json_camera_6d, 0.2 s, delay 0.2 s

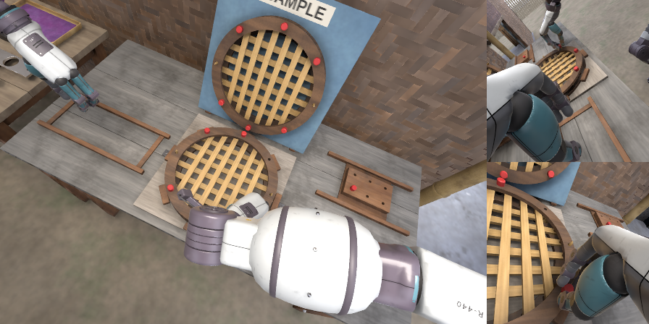R -3 155 659, -13 46 88, 82 -46 36, 7, tips 22 44 153, 34 70 154, 8 73 154. L -432 -162 623, -11 46 88, -89 -44 12, 42, tips 21 -26 153, 29 -89 154, 6 -89 155. Base. Camera 729, 13 -47 -87
{"right": {"position": [-0.003, 0.155, 0.659], "rotation": [-0.565, -0.763, 0.315, 0.815, -0.456, 0.357], "gripper": 0.007, "thumb": [0.022, 0.044, 0.153], "index": [0.034, 0.070, 0.154], "middle": [0.008, 0.073, 0.154]}, "left": {"position": [-0.432, -0.162, 0.623], "rotation": [-0.447, 0.768, -0.460, -0.888, -0.442, 0.125], "gripper": 0.042, "thumb": [0.021, -0.026, 0.153], "index": [0.029, -0.089, 0.154], "middle": [0.006, -0.089, 0.155]}, "base": [0.000, 0.000, 0.000]}

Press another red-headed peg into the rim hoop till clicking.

{"right": {"position": [-0.002, 0.154, 0.656], "rotation": [-0.565, -0.762, 0.316, 0.815, -0.455, 0.359], "gripper": 0.019, "thumb": [0.021, 0.037, 0.153], "index": [0.034, 0.080, 0.155], "middle": [0.008, 0.081, 0.154]}, "left": {"position": [-0.432, -0.162, 0.623], "rotation": [-0.446, 0.767, -0.460, -0.888, -0.442, 0.125], "gripper": 0.042, "thumb": [0.021, -0.026, 0.153], "index": [0.029, -0.088, 0.154], "middle": [0.006, -0.089, 0.154]}, "base": [0.000, 0.000, 0.000]}
